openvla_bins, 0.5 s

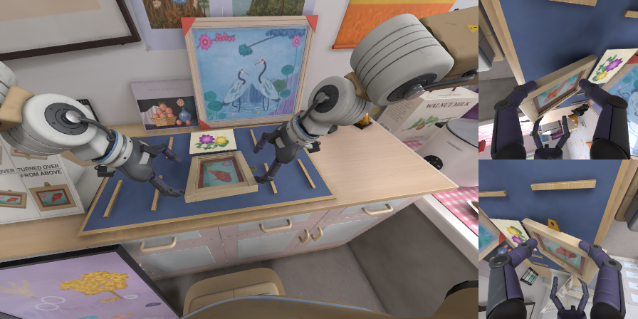R 50 10 437, -45 42 79, -2 88 -48, 69, tips 0 -43 146, 0 42 147. L -156 37 410, 36 34 87, -30 -84 45, 70, tips 0 42 146, 0 -44 147. Base. Head -10 47. Camera 445, 0 -68 -73

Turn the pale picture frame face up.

128 156 153 128 128 128 149 128 128 128 128 127 128 129 156 153 128 128 128 139 128 128 128 128 129 128 128 128 128 128 128
